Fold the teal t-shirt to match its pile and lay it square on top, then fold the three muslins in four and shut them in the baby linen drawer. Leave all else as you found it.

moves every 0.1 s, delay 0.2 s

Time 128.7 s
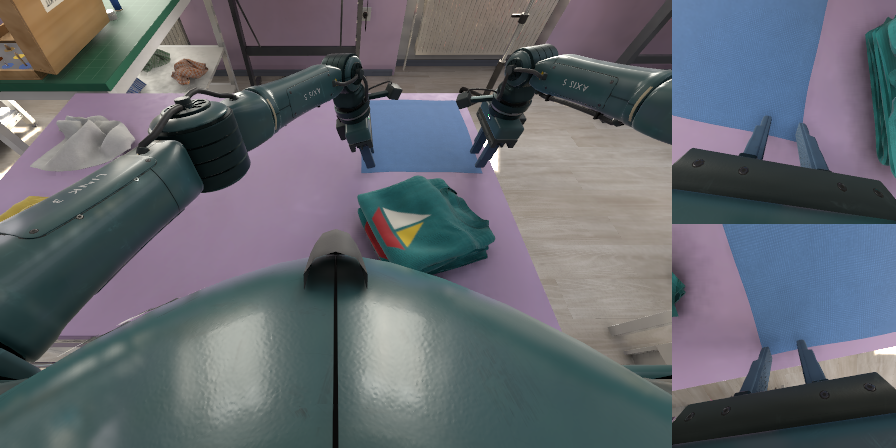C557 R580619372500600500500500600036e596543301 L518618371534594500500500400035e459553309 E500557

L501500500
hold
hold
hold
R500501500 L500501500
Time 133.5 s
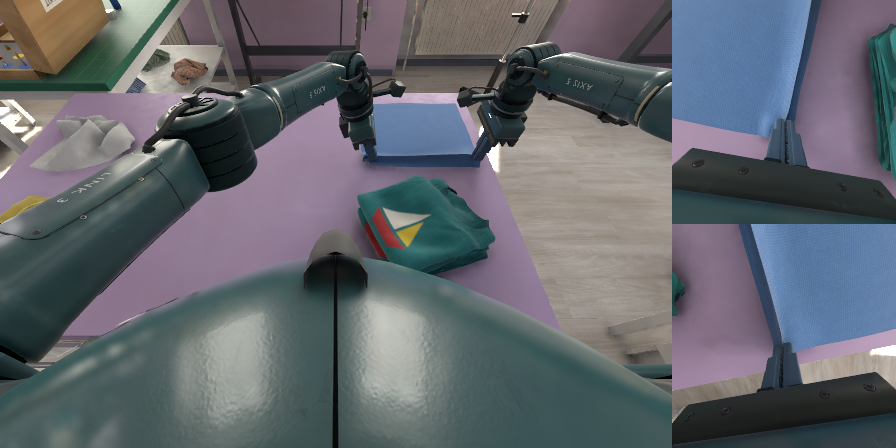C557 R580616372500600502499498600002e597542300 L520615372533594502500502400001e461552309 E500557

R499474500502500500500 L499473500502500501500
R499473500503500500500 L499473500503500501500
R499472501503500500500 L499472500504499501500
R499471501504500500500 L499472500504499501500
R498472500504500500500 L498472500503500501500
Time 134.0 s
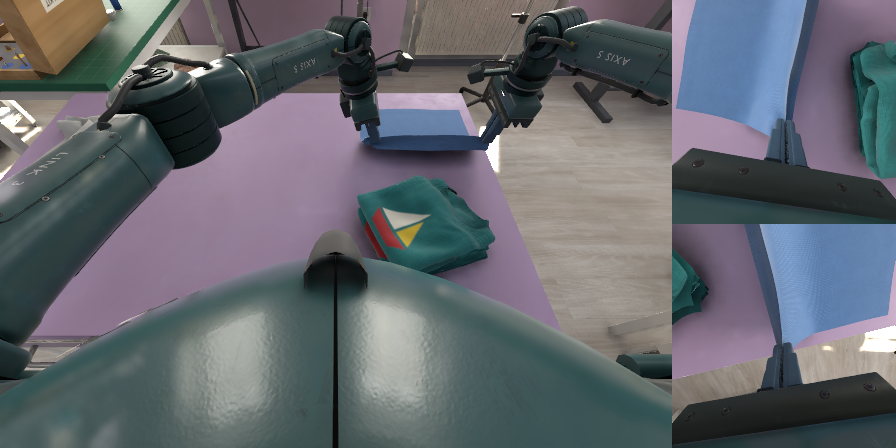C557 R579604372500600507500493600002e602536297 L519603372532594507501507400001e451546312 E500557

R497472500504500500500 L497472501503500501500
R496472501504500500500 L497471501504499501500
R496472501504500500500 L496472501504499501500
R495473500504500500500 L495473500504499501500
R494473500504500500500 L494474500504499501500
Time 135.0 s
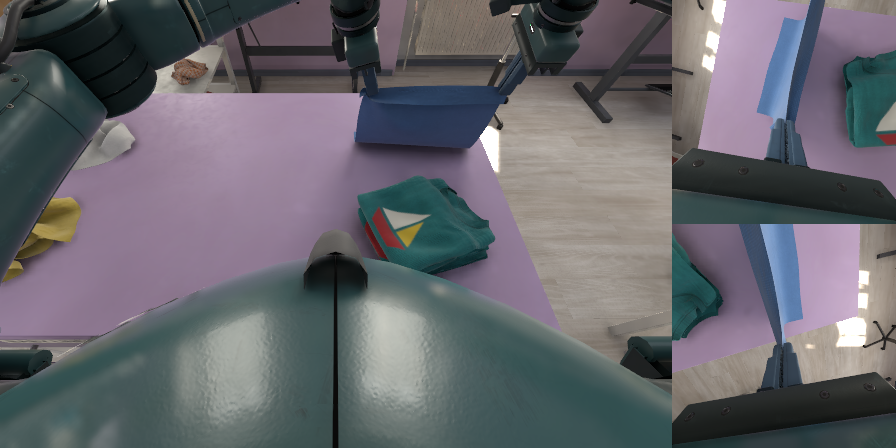C557 R574574373500598522500478598002e606525293 L514574373528593523504523403001e440531314 E500557

R485481500504500500500 L486481500505500502500
R484484501504500500500 L484484500504500502500
R482485501505500500500 L482485501504499501500
R481486500505500500500 L481487500504499501500
R480488500504500500500 L480488500505499501500
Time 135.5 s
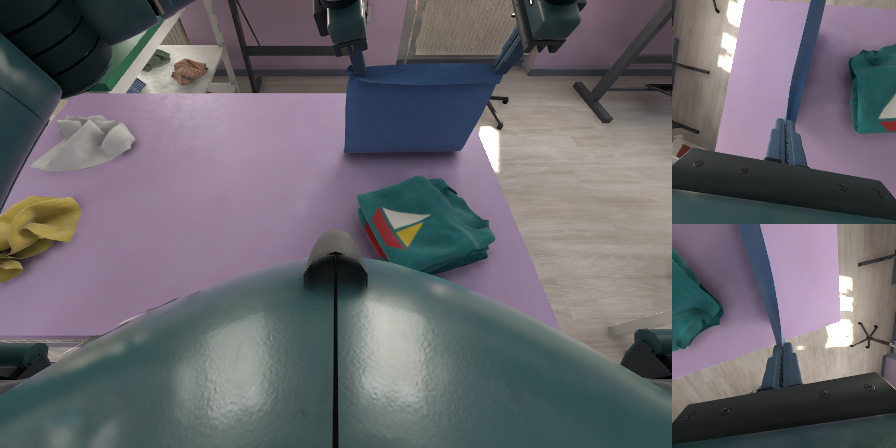C557 R567565373500595530500470595002e606520292 L507564373525592530504530405001e432525313 E500557

R479490500504500500500 L479489499504499501500
R477491500504500500500 L477491500504499501500
R475492500504500500500 L476492500504499501500
R475493499504500500500 L475494499504499501500
R474495499504500500500 L475495499504499501500
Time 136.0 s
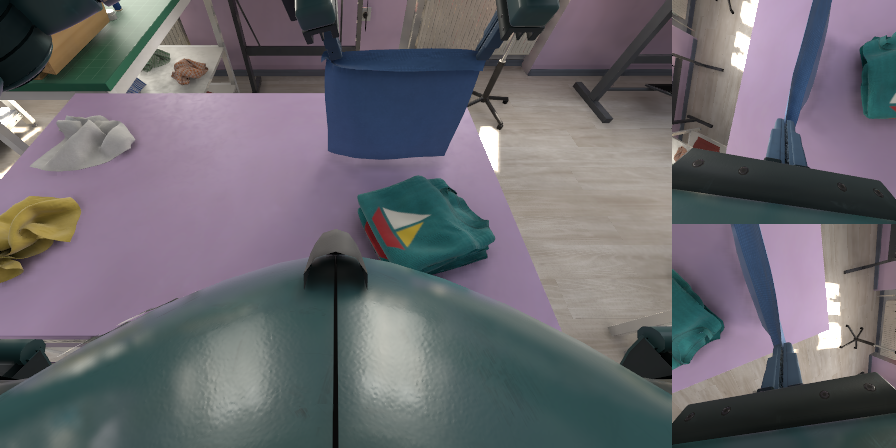C557 R556559373500593537500463593002e603518294 L496558373523590538506538407001e422523311 E500557

R474496499504500500500 L474496499504500502500
R473496500504500500500 L473496499503500501500
R473497500504500500500 L473497499503499501500
R474498499503500501500 L474498499503499501500
R475499499503500500500e487494507 L476499499503499501500
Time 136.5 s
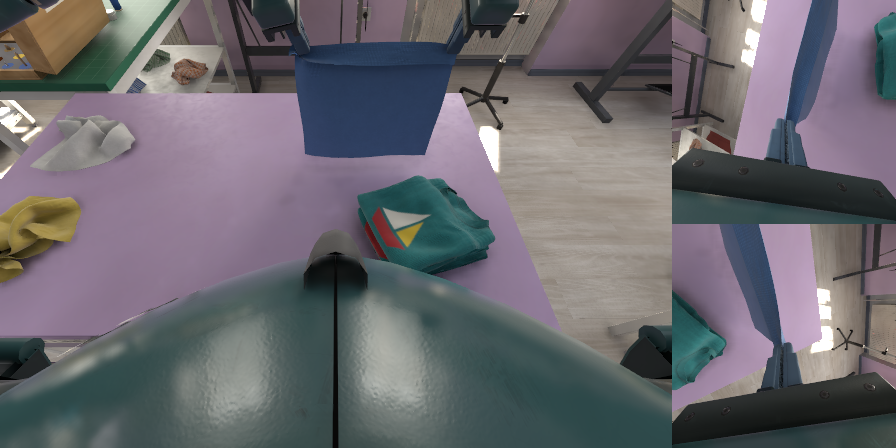C557 R542556372501590544500456590002e598516298 L482556372522587544506544410001e409522308 E500557

R475500499503500500500 L476500499
R476500499503500500500 L476500499502500501500
R478500499 L477501499502500501500
R481500499502500500500 L481501499502500501500
R488500499 L488500499
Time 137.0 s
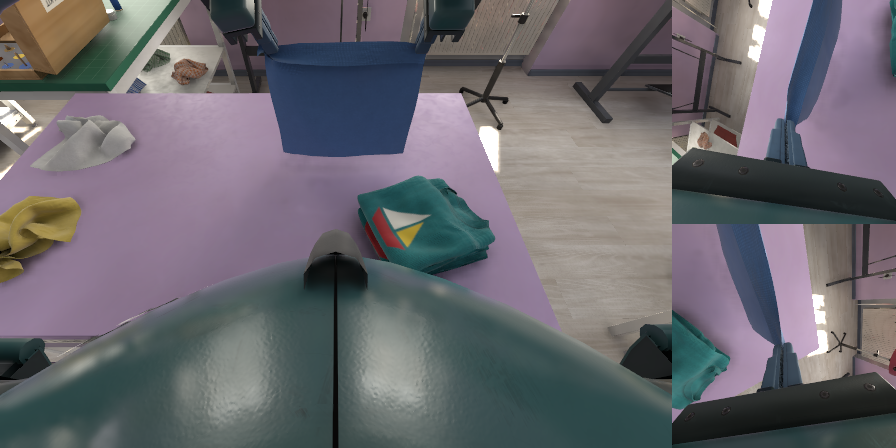C557 R530556372500588548500452588002e591514301 L469555372520586548506548412001e399523303 E500557

hold
L500500500
hold
hold
hold
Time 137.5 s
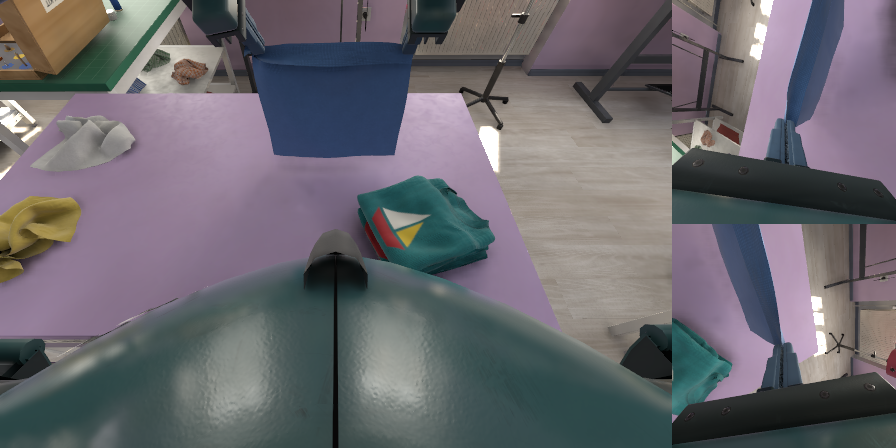C557 R525556371500587549500451587002e588513303 L465555372519585549506549413001e395524300 E500557

hold
L500500500501500500500
hold
B500501500
B499505500
B497511500
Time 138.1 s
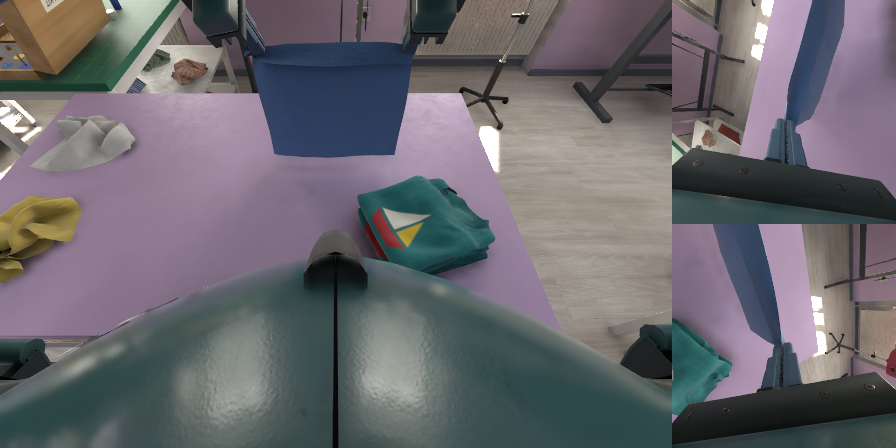C557 R525556371500587549500451587002e588513303 L465555372519585549506549413001e395524300 E500557

B495517500
B494523500
B493528499
B492532499
R499500500 B491535500
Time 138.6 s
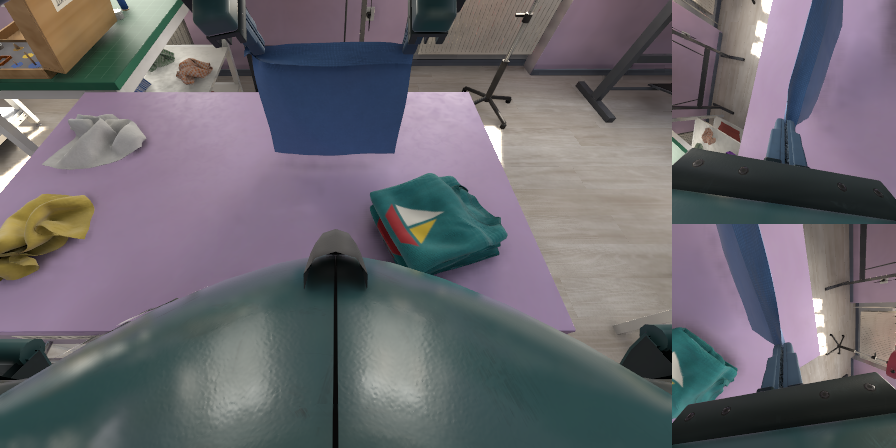C557 R525556371500587549500451587002e588513303 L465555372519585549506549413001e395524300 E500557

B490536500
B490536499
B491536499
B491535500
B492533500
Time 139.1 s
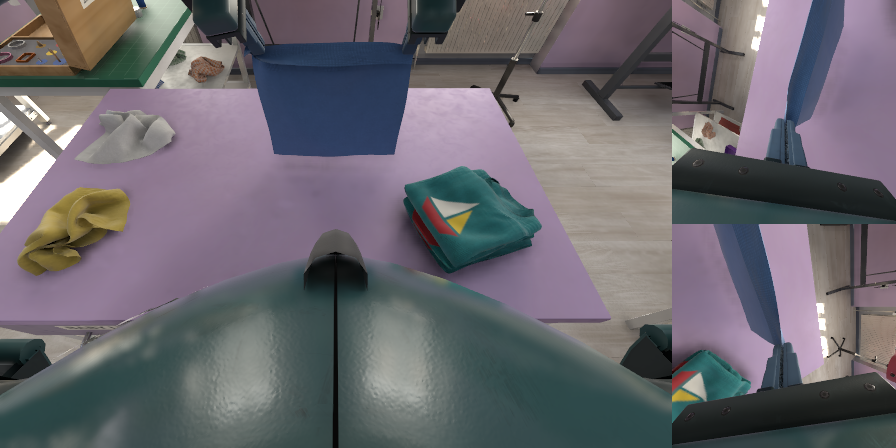C557 R525556371500587549500451587002e590513304 L465555372519585549506549413001e397524300 E500557

B492529500
B494525499
B495519500
B497514500
B498507500
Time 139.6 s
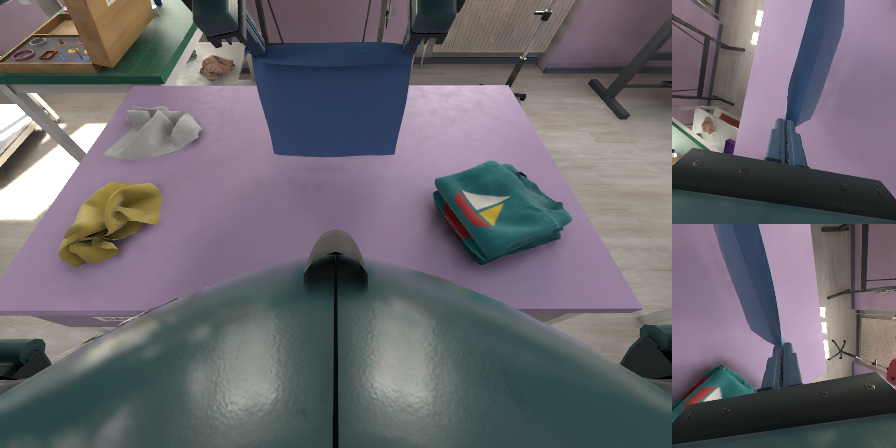C557 R525556371501587549500451587002e588513303 L465555372519585550506549413001e395524300 E500557

hold
hold
hold
hold
hold
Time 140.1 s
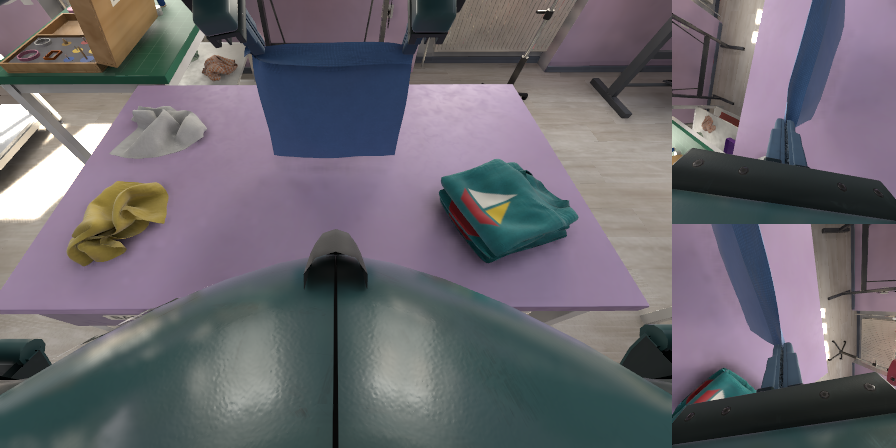C557 R525556371500587549500451587002e588513303 L465555372519585549506549413001e395524300 E500557

hold
R500500498 L500500498
R500499489499500500500 L500500488499500500500
R500498479498500500500 L501499476498500500500
R499498470497500500500 L501498468497500500500
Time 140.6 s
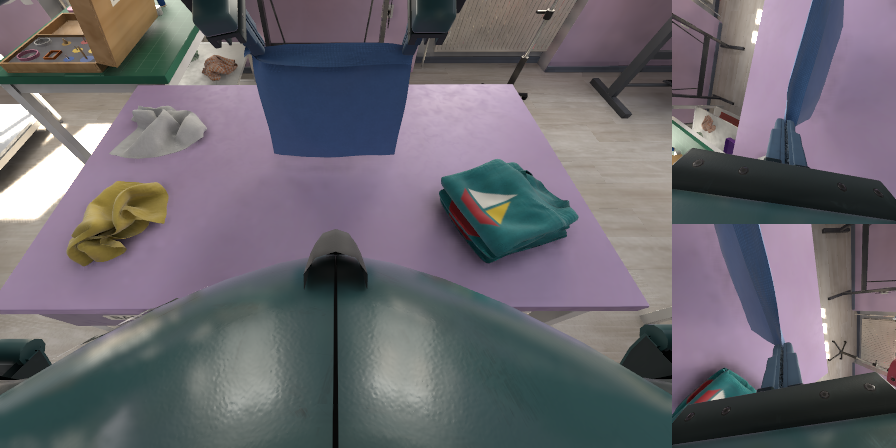C557 R525556371500587549500451587002e588513303 L465556371519585549506549413001e395524300 E500557

R499499467496500500500 L500498466496501500500
R500499465495500500500 L500499464495501500500
R501499464495500500500 L500499464495500500500
R500499463495500500500 L501499464494500500500
R500500464494500500500 L501500464494501500500
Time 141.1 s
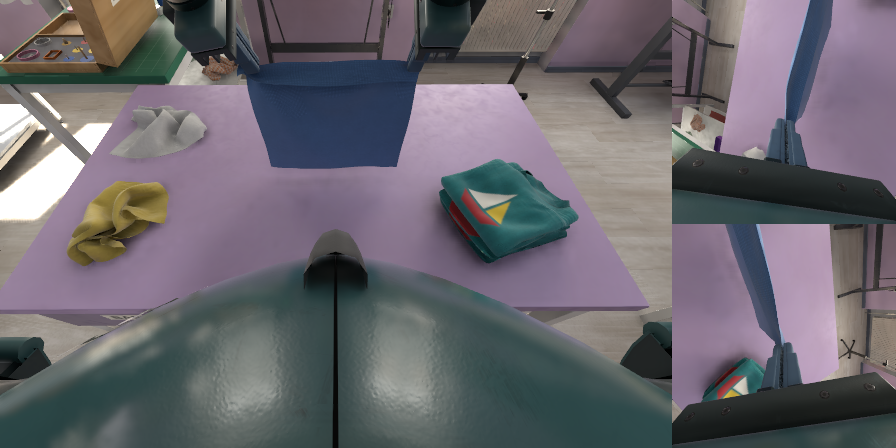C557 R525555355500590544500456590002e593512300 L465555354520588544505544410001e390523296 E500557

R499501466493500500500 L500500466494501500500
R500501468493500500500e506495494 L500501468494501500500
R500501471494500500500 L500501471493501500500
R500502475494500500500 L500502474493501500500
R500503478493500500500 L500502478493500500500e497495496
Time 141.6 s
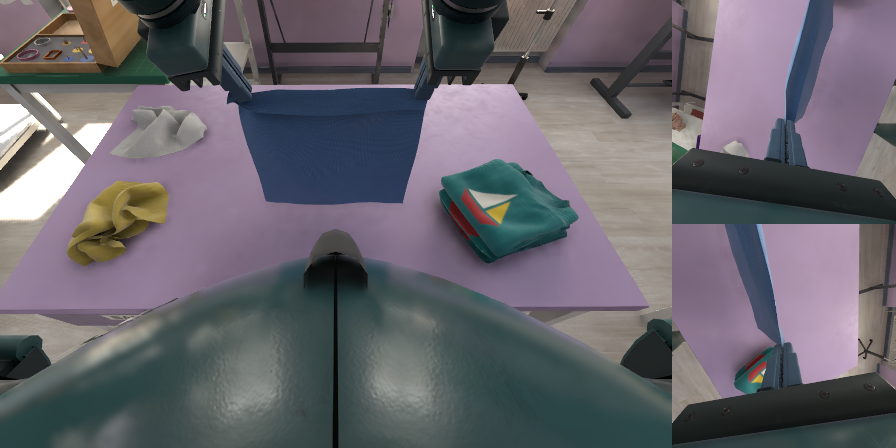C557 R526555337500594534500466594002e597510297 L465555337520592534504534406001e386522292 E500557

R500503481493499500500 L500502481494500500500e498496497
R500502484494499501500 L501502485494501500500
R500503487494500500500 L501504487494501500500
R500504491493500500500 L501504491493501500500
R499504494494500500500 L500503493494501500500
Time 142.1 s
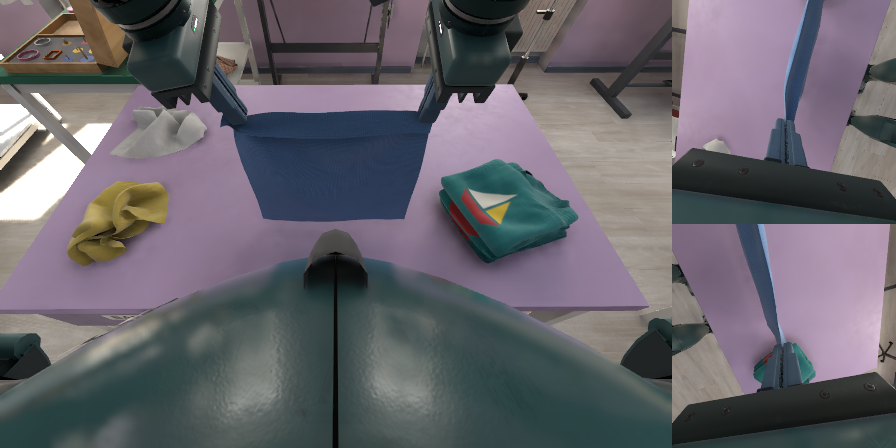C557 R526556327500597525499475597002e598510295 L465556327520595525503525403001e384521290 E500557

R500503496494500500500 L500503496495501500500
R500503498495500500500 L500503498495500500500
R500503499496500500500 L500503500495500500500
R500503500496500500500 L500503500496500500500
R500503501496500500500 L500503500496500500500
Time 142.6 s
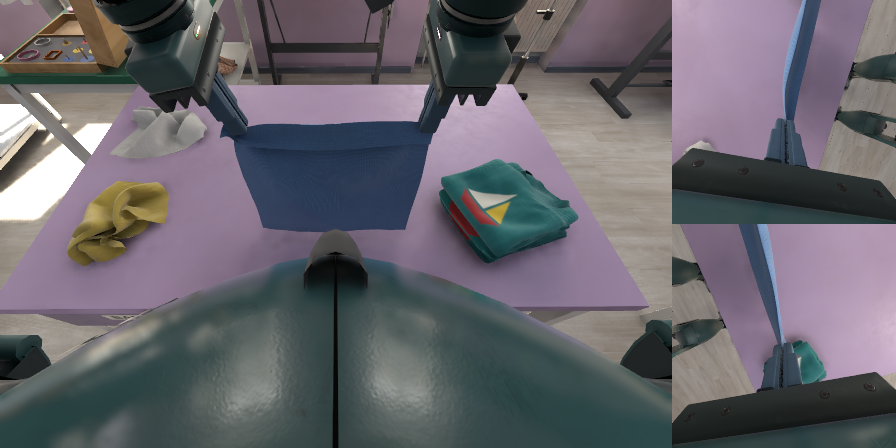C557 R526558324500599514500486599002e598511296 L466557324521597515502515401001e385522291 E500557

R500503502497500500500 L500503502497501500500
R500505504498500500500 L500505504498501500500
R500507507498500500500 L500507507498500500500
R500509509498500500500 L500509509498500500500
R500510510 L500510510498500500500
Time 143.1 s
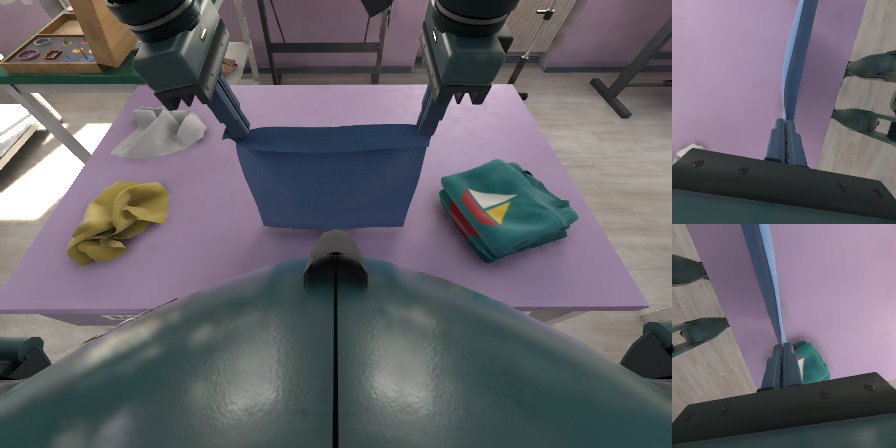C557 R525560325500600508500492600002e597512297 L466560325521597509501508400001e386523292 E500557

R500511511498500500500 L499510511498500500500
R500511512498500500500 L500511512498500500500
R500512514498500500500 L500513514498500500500
R500514514498500500500 L500514514498500500500
R500515515497500500500 L500515515497501500500
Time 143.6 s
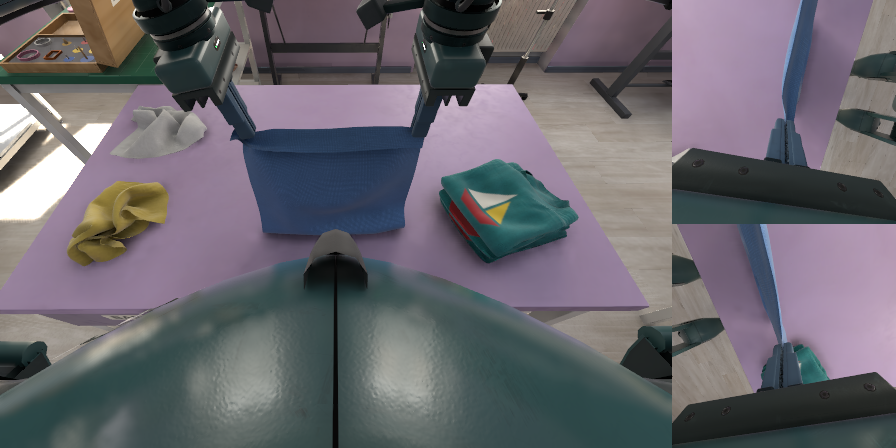C557 R525566331500600505500495600002e595516300 L466565330521598505501504400001e387526294 E500557

R500515516497500500500 L500515516497501500500
R500515517497500500500 L500515516497500500500
R500516517497500500500 L499516517497500500500
R500517517497500500500 L499516517497500500500
R500517517497500500500 L499517517497500500500
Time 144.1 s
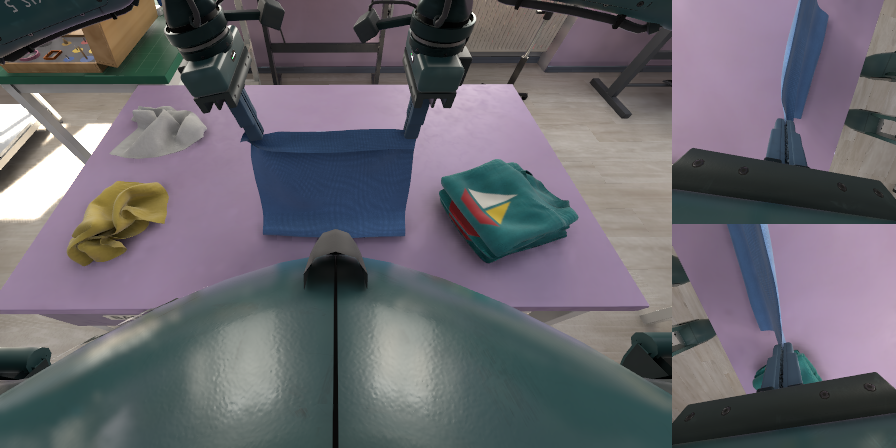C557 R525574339500600499500501600002e592520303 L466573339521598499501499400001e391530298 E500557

R500517518497500500500 L500517518497500500500
R500517518497500500500 L500517518497500500500
R500517517497500500500 L500517517497500500500
R500517517497500500500 L500516517497501500500
R500515516497500500500 L500516516497501500500
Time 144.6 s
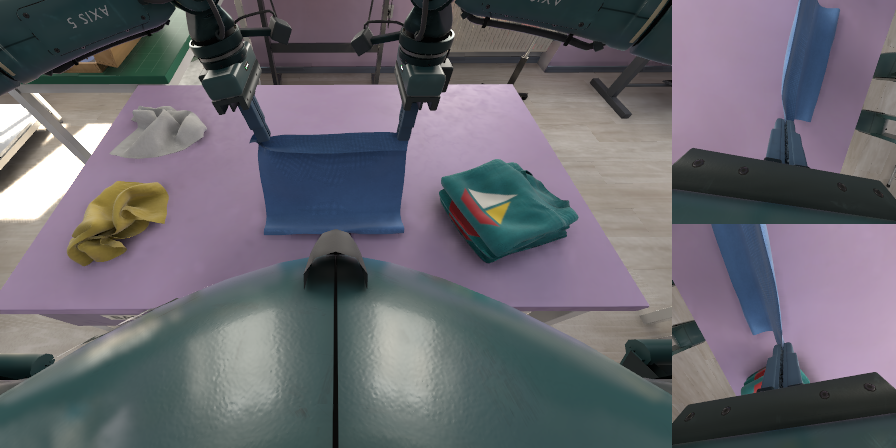C557 R525583348500600493500507600002e586525307 L465582348521598493500493400001e396534301 E500557

R500515515497500500500 L500515516497500500500
R501515515498500500500 L500515515498500500500
R500514515498500500500 L500514514498500500500
R500513514498500500500 L500513514498500500500
R500512513498500500500 L500512513498500500500
